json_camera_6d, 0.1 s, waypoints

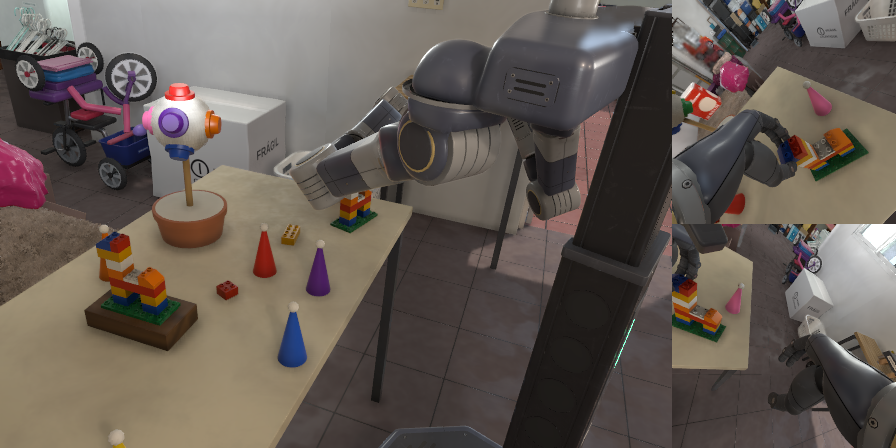R 283 -207 1360, -6 87 49, -65 -41 65, 50, tips 15 14 125, 24 79 125, 6 79 125, -10 40 66, -21 39 60. L 28 -112 1298, -7 87 49, 79 35 -51, 26, tips 15 -25 124, 24 -66 125, 6 -66 125, -10 -43 56, -22 -42 51. Base. Camera 1422, 5 -87 -49
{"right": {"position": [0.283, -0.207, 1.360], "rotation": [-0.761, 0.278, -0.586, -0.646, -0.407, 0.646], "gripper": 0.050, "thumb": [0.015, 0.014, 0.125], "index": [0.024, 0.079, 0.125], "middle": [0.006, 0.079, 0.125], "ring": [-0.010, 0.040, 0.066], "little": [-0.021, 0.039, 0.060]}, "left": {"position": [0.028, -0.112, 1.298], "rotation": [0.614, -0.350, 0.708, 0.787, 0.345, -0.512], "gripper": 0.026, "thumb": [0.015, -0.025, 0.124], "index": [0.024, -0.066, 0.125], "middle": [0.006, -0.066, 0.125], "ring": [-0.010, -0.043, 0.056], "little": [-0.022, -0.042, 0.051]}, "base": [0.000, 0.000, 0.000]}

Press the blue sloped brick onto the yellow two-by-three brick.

{"right": {"position": [0.283, -0.207, 1.361], "rotation": [-0.752, 0.289, -0.593, -0.657, -0.403, 0.637], "gripper": 0.050, "thumb": [0.015, 0.014, 0.125], "index": [0.024, 0.079, 0.125], "middle": [0.006, 0.079, 0.125], "ring": [-0.010, 0.041, 0.065], "little": [-0.021, 0.039, 0.060]}, "left": {"position": [0.029, -0.111, 1.298], "rotation": [0.613, -0.342, 0.712, 0.787, 0.341, -0.514], "gripper": 0.013, "thumb": [0.015, -0.024, 0.124], "index": [0.024, -0.067, 0.125], "middle": [0.006, -0.067, 0.125], "ring": [-0.010, -0.043, 0.055], "little": [-0.022, -0.042, 0.051]}, "base": [0.000, 0.001, -0.001]}
